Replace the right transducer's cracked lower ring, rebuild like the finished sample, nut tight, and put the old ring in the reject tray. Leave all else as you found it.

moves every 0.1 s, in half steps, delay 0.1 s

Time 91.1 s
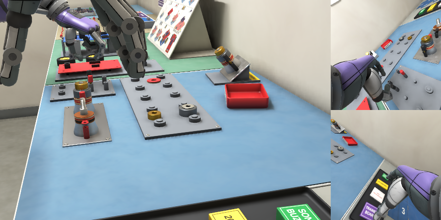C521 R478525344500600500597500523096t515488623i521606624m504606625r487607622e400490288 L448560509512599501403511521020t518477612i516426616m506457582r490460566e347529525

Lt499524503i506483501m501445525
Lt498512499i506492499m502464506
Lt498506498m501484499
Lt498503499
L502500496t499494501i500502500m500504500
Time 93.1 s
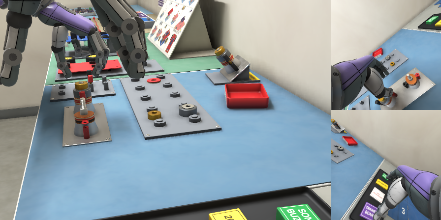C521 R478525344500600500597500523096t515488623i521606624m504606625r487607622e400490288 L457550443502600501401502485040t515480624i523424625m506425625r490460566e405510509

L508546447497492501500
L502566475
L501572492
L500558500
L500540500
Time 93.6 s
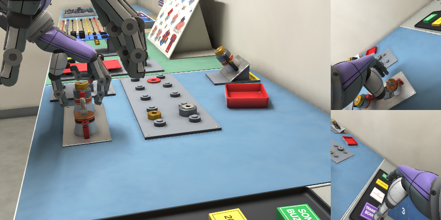C521 R478525344500600500597500523096t515488623i521606624m504606625r487607622e400490288 L459562430500600500402500478046t515484624i523423626m507422626r490460566e418513499

L500520500
L500508500
hold
hold
Lt500497500i500504500m500503500
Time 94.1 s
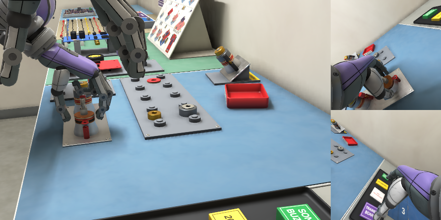C521 R478525344500600500597500523096t515488623i521606624m504606625r487607622e400490288 L459568430500600500402500478047t515484624i523423626m507422626r490460566e419516499

Lt500491500i500509500m500509500
Lt500488500i500512500m500512500
Lt500490500i500507499m500506499
Lt500500499i500502499m500501499
Lt500496499i500503499m500503499r500500498
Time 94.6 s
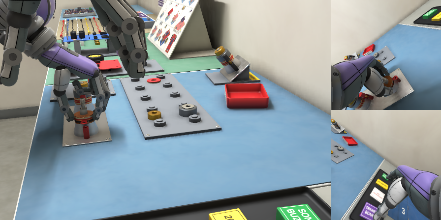C521 R478525344500600500597500523096t515488623i521606624m504606625r487607622e400490288 L459568430500600500402500478032t515477625i524431626m507430626r490460566e419516499

L498496499t501494499i500504499m500504499r500500497
L498480499r500500497e496482498
L498460499i499505499m499505499r500500497
L500444500t500493499i499506499r500500497
L501440503t500494499r500500497
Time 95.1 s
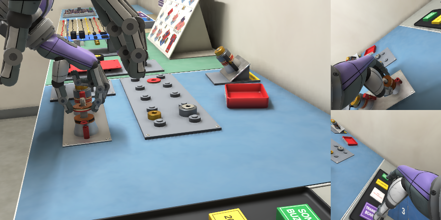C521 R478525344500600500597500523096t515488623i521606624m504606625r487607622e400490288 L459562430500600500402500478031t515477625i524431626m506430626r490460562e418513499

L514444513i499504499r500500497
L529454523t501492498r500499497
L553486540t501490498i499504499m500504498e484502517
L572516555t501489498i500505499r500499498e487522520
L582534563r500499498e488532523
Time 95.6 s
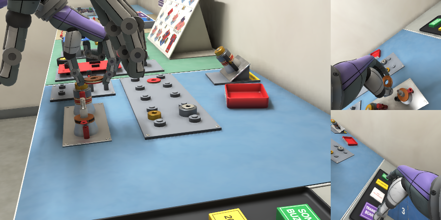C521 R478525344500600500597500523096t515488623i521606624m504606625r487607622e400490288 L467552436500600500402500478031t515478624i523432625m506431625r490459558e415509501

L580538562500500500500e493532517
L580538562r500499499e498528510
L575540558
L555552543
L527564523
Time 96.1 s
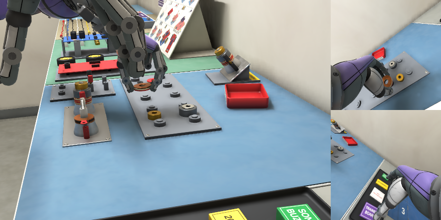C521 R478525344500600500597500523096t515488623i521606624m504606625r487607622e400490288 L488563452499600500402499478031t515477624i524432625m506431625r490457556e414517504

L511556509
L504538502t500493498i499504499m501503499
L501518498
L498506499r500500501
hold
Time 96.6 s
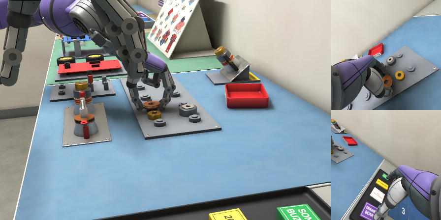C521 R478525344500600500597500523096t515488623i521606624m504606625r487607622e400490288 L490573454500600500402500478031t515477624i524432625m507430625r490457556e414524505

hold
Lt501495499i499504499
Lt500498500i500501500m500501500
Lt500501500i500499500m500499500
Lt500501500i500499500m500499500
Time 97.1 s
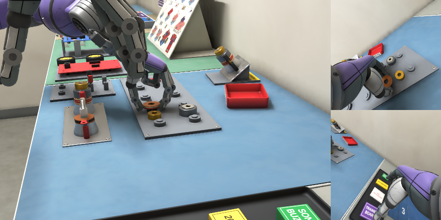C521 R478525344500600500597500523096t515488623i521606624m504606625r487607622e400490288 L490573454500600500402500478032t515477624i524430626m507429625r490457557e414524505

Lt500502500i500498500m500498500
Lt500503500i500498500m500498500
Lt500506500i500493500m500494500r500501501
Lr500502504
Li500496500m499497500r500501505
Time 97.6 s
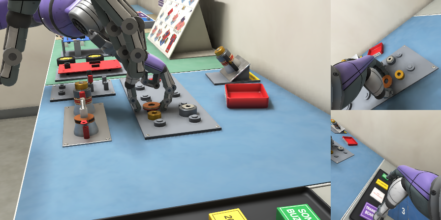C521 R478525344500600500597500523096t515488623i521606624m504606625r487607622e400490288 L490573454500600500402500478043t515482624i524424626m507424626r490458558e414524505

Lr500501506
Lr500501505
hold
L500496500
L500482500r500500501
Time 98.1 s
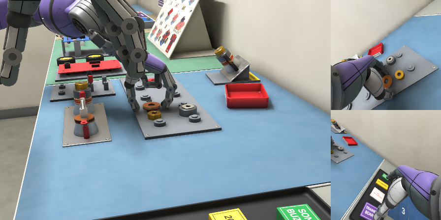C521 R478525344500600500597500523096t515488623i521606624m504606625r487607622e400490288 L490573454500600500402500478047t515484624i524422626m506422626r490460565e414524505

L499464497
Re500502500 L489448491e497470497
L476440481e496464498
L454446465e494466498
L435458448e498470495
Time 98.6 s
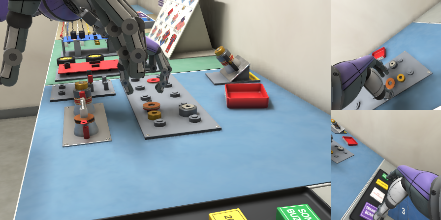C521 R478525344500600500597500523096t515488623i521606624m504606625r487607622e400491288 L486561451500600500402500478047t515484624i524422626m506422626r490460566e414518505

L425466442e502472490
L425468442e506474487
L423468441e508468482
L427474443
L440500453
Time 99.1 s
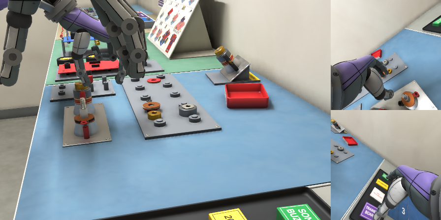C521 R478525344500600500597500523096t515488623i521606624m504606625r487607622e400491288 L466552436501600500402501478047t515484624i524422626m506422626r490460566e414510502

L457534464
L479564482
L492576494
L498566499e508530501
L500546500
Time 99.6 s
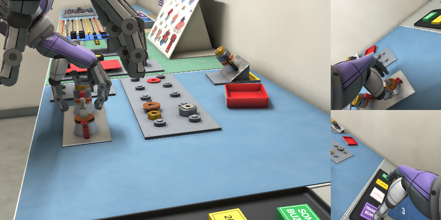C521 R478525344500600500597500523096t515488623i521606624m504606625r487607622e400491288 L458565430500600500402500478047t515484624i524422626m506422626r490460566e418514499

L500524500
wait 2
L500500500
Lt500498501i500503500m500503500
Lt500492501i500509500m500509500
Lt500488501i500513500m500512500
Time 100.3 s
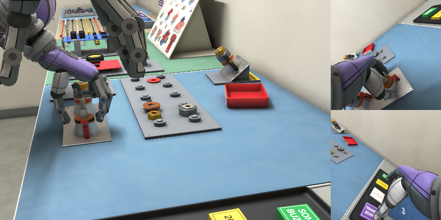C521 R478525344500600500597500523096t515488623i521606624m504606625r487607622e400491288 L458569430500600500402500478046t515484624i524423626m506423626r490460566e419516499

Lt500489500i500506500m500506500
Lt500499499m500502499
Lt501495498i499504499m500504498r500500499
Lt501491497i499507498m500506497r500500497
Lt501489498m500507498
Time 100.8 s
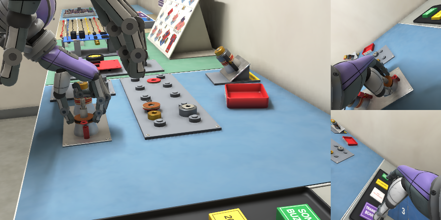C521 R478525344500600500597500523096t515488623i521606624m504606625r487607622e400491288 L459569430500600500402500478032t515477625i524430626m506429626r490460566e419516499

L500496500r500500497
L500476500r500500497
L498454499t500492499m500505499
L498440499t500493499i499505499r500500497
L502434501
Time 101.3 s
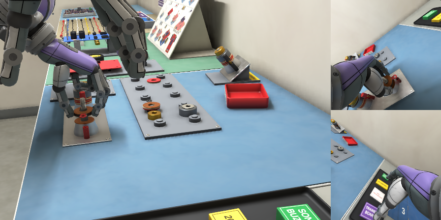C521 R478525344500600500597500523096t515488623i521606624m504606625r487607622e400491288 L459564430500600500402500478031t515476624i524431626m506430626r490460561e419514499

L516438503i499504499r500499498e492464494
L535452504t501492498
L562484507t501491498i499505499r500499498
L583518509t501489498m500505498r500499498
L596536510
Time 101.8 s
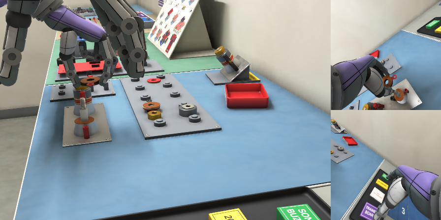C521 R478525344500600500597500523096t515488623i521606624m504606625r487607622e400490288 L466551431500600500402500478031t515477624i524431625m506430626r490459558e418508497

L596538510r500499499e524524480
L596540510r500499499e525526478
L589542510e526526474
L562556507
L532562503
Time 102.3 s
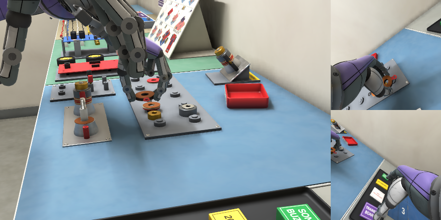C521 R478525344500600500597500523096t515488623i521606624m504606625r487607622e400490288 L491561433499600500402499478031t515477625i524431625m506430625r490457556e425515491

L508552501
L500536500t501491498
L500518500t501493498i500504499m500504499
Lr500500501
Lt501491498
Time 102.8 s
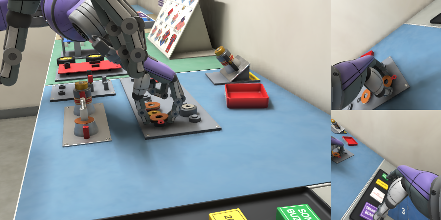C521 R478525344500600500597500523096t515488623i521606624m504606625r487607622e400490288 L495572434500600500402500478031t515477624i524431625m506430625r490457556e426522491

L498500499t500492499
Lt500494499i499503499m500503499
Lt500498500i500501500m500501500
Lt500501500i500499500m500499500
L500500500t500502500m500499500
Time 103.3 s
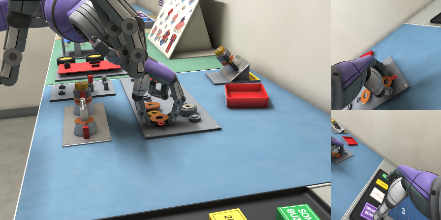C521 R478525344500600500597500523096t515488623i521606624m504606625r487607622e400491288 L495573434500600500402500478032t515477624i524430625m506429626r490457557e426522491

Lt500502500i500499500m500498500
Lt500503500i500498500m500498500
Lt500506500i500493500m500495500r500501501
Lt500505500m500495500r500502504
Lt500503500i499496500r500502506
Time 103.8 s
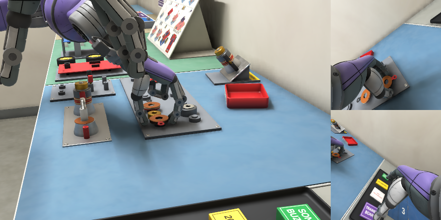C521 R478525344500600500597500523096t515488623i521606624m504606625r487607622e400491288 L495573434500600500402500478043t515482624i525425626m506425626r490458557e426522491

Lr500502506
Lr500501505
Lr500500503
L500498500
L500486500r500500501
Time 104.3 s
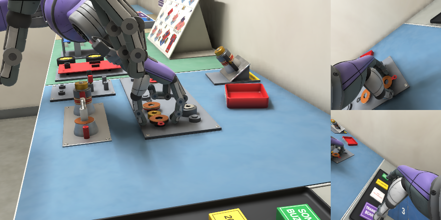C521 R478525344500600500597500523096t515488623i521606624m504606625r487607622e400491288 L495573434500600500402500478047t515484624i524423626m506422626r490460565e426522491

L500472500
L500466500
L500472500e499482497
L500482500e498486499
Le497490501
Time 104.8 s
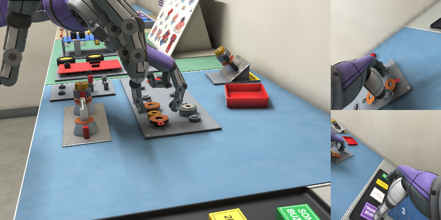C521 R478525344500600500597500523096t515488623i521606624m504606625r487607622e400491288 L495566434500600500402500478047t515484624i524423626m506422626r490460566e426519490

hold
hold
hold
Lt500503501i499495501m499504498
Lt500511501i497486501m499518488
Lt500520500i494478499m499530470
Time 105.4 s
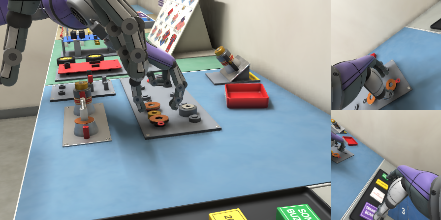C521 R478525344500600500597500523096t515488623i521606624m504606625r487607622e400490288 L495566434500600500402500478048t515485625i523421626m506423625r490460566e426517490

Lt500523498i494479497m500526460
Li495487497m501514464
Lt500508498m501505483
Lm501502493
Lm500500497
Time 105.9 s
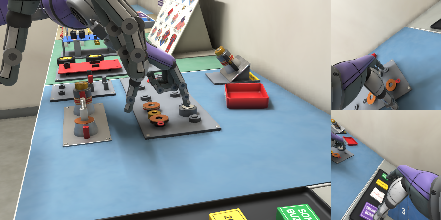C521 R478525344500600500597500523096t515488623i521606624m504606625r487607622e400490288 L495566434500600500402500478070t515511623i516395624m506457578r490460566e426517490

L501500503t500494502i499507502
L499500522t500488502i499514502
L496500544t501486500i500517496
L494500576t500490498i500512493
L494502602t500493494i500510486
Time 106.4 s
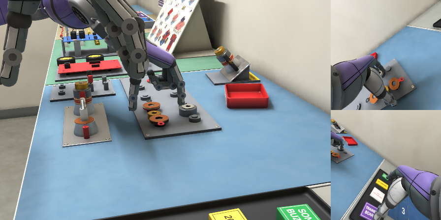C521 R478525344500600500597500523096t515488623i521606624m504606625r487607622e400491288 L494566438500600500402500478052t515500625i515410625m506456575r490460566e424518493

L493502612t500491488i500504492e443506563
L493502612t501490485i501503493
L494500615t501493494i501502498m500500499
L492502614t499498503i501507495m500500498r500500498
L492500614t500499498i500501497m501500500r500499500
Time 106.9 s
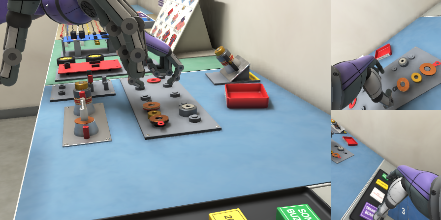C521 R478525344500600500597500523096t515488623i521606624m504606625r487607622e400490288 L493566467500600500402500478032t516486610i516420611m506456574r490460566e409521509

L493500612t499500498i499499501m500500501e449506533
L494502615t500500495i500498499m500500501r500500501e453504528
L494502611t500500497e460506522
L493500597i500500498e470504515
L494500585
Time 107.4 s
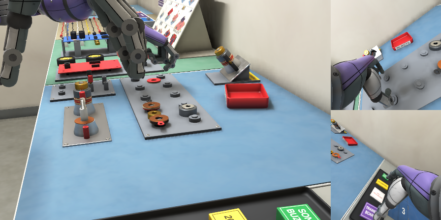C521 R478525344500600500597500523096t515488623i521606624m504606625r487607622e400491288 L491567498500600500402500478030t516485609i516422608m506456574r490460566e396523518

L497510558
L497518532
L500512511
hold
hold
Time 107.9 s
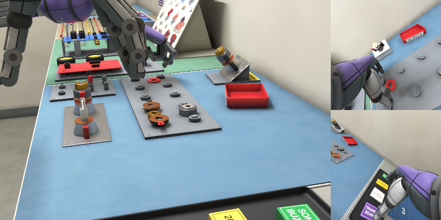C521 R478525344500600500597500523096t515488623i521606624m504606625r487607622e400490288 L490569511500600500402500478030t516485608i516422607m506456574r490460566e392525519

hold
hold
L500500500
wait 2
L499518502
L498536504
L498542504
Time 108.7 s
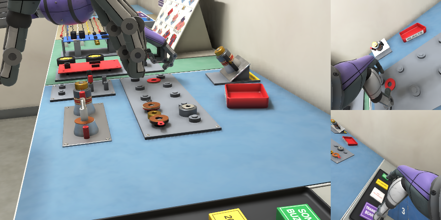C521 R478525344500600500597500523096t515488623i521606624m504606625r487607622e400490288 L490572512500600500402500478030t516485608i516422607m506456574r490460566e392526520

L499534502
L500518500
L500506500
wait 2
Lt501495499i501505501
Lt501489499i501511501
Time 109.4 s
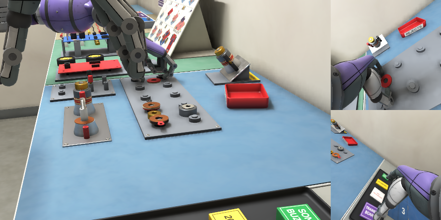C521 R478525344500600500597500523096t515488623i521606624m504606625r487607622e400490288 L489577512500600500402500478030t516485608i516422607m506456574r490460566e391528520

Li501512500
Lt501491500i501505500
Lt500499500i500502499
Lt500501498i501505497m500500498r500500499
Lt499499497i501508496m500500497r500500497
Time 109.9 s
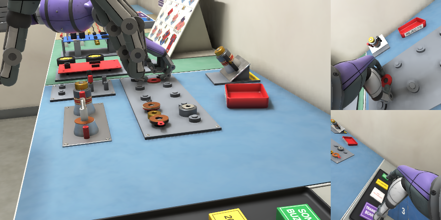C521 R478525344500600500597500523096t515488623i521606624m504606625r487607622e400490288 L489577512500600500402500478018t517476608i517429609m506456574r490460566e391528520

Lt500496498m500500497
Lt500493498i501508498m500500497r500500497
Lm500500497r500500497
Lm500500497
Lm500500497r500500497
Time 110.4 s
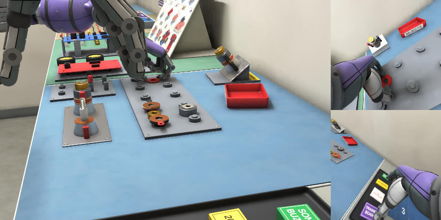C521 R478525344500600500597500523096t515488623i521606624m504606625r487607622e400490288 L489577512500600500402500478019t517478607i517431608m506456570r490460562e391528520

hold
L500496500m500500497r500499497
L500486500
L501474498m500500497r500499498
L498460495
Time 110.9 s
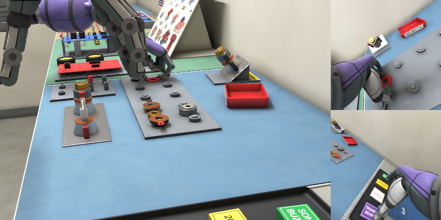C521 R478525344500600500597500523096t515488623i521606624m504606625r487607622e400490288 L489576512500600500402500478019t517478607i517431608m506456565r490459558e391528520

L495448487
L487448464m500499499r500499499e493474501
L475460431
L465472409
L464480402
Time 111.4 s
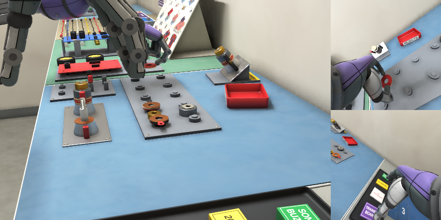C521 R478525344500600500597500523096t515488623i521606624m504606625r487607622e400491288 L487565504500600500402500478019t517478607i517431608m506455563r490458556e390523520

L464482402
L464482402
L464482402e521478487
L463482399e526474485
L462482401e532476481
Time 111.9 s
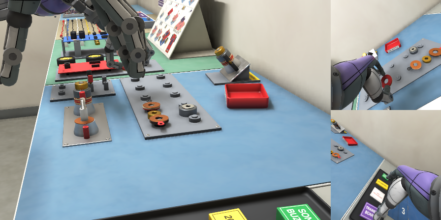C521 R478525344500600500597500523096t515488623i521606624m504606625r487607622e400491288 L477559477501600500402501478019t517478607i517431608m506455563r490457556e393520518

L464482402e541478474
L464480402e546474468
L463480399e552470459
L462482401e555470452
L464482402e556466446
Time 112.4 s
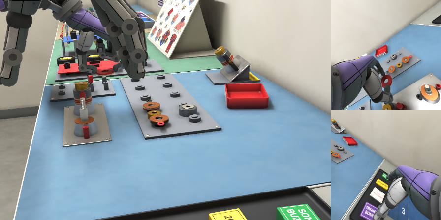C521 R478525344500600500597500523096t515488623i521606624m504606625r487607622e400491288 L467554451500600500402501478019t517478607i517431608m506455563r490457556e404513511

L469496415e551476448
L476520435e540488458
L486534461e529508473
L494532482e515512489
L497524497
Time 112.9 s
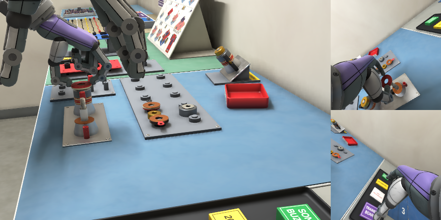C521 R478525344500600500597500523096t515488623i521606624m504606625r487607622e400491288 L459556431500600500402500478019t517478607i517431608m506455563r490457556e416508499

hold
hold
hold
hold
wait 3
L502514501
